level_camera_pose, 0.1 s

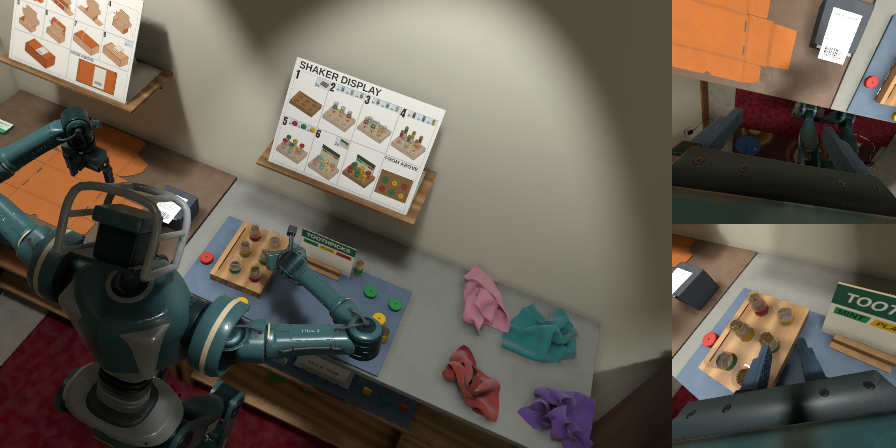R 7 1433 1053, -19 70 69, 97 0 26, 36. L -527 1264 1139, 0 100 0, 92 0 -39, 110. Base. Camera 1566, 9 77 63, 99 -12 0
R502858513481570569597500526036 L368816535500600500592500461110 B500500500

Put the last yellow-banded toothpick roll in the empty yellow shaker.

R513859506481570568596500527036
